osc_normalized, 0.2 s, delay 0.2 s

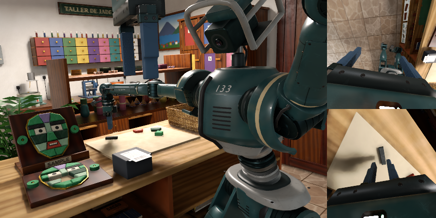R 310 -753 86, -1 1 -100, -30 -95 -1, 29. L 408 252 423, 0 0 -100, 0 -100 0, 110. Base. Camera 522 657 438, -35 -92 -19, -93 36 -5

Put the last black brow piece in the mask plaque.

[-0.001, -0.001, -0.052, 0.001, 0.001, -0.010, 0.47, 0.000, 0.000, 0.000, 0.000, 0.000, 0.000, -1.00, 0.000, 0.000, 0.000]
